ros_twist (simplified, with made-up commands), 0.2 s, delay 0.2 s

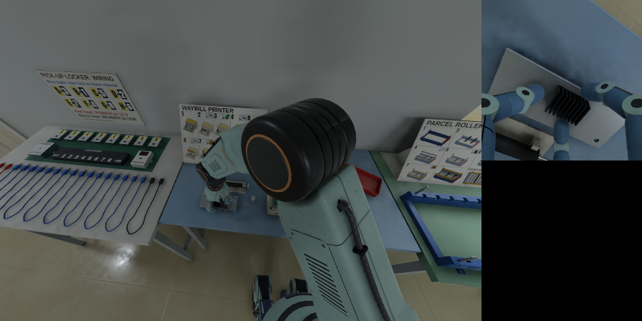R 338 337 33, 0 0 -100, -1 100 0, 45, tips 0 -29 146, 27 16 147, -27 15 146. Base. Camera 50 217 692, 63 6 -78, 9 -100 0

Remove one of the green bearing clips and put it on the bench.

twist: {linear: {x: 0.000, y: -0.002, z: 0.051}, angular: {x: 0.00, y: 0.00, z: 0.00}}
gripper: {position: 0.046}
thumb: {thumb_x: 0.000, thumb_y: 0.000, thumb_z: 0.000}
index: {index_x: 0.000, index_y: 0.000, index_z: 0.000}
middle: {middle_x: 0.000, middle_y: 0.000, middle_z: 0.000}
cmd_vel: {linear: {x: 0.000, y: 0.000}, angular: {z: 0.00}}
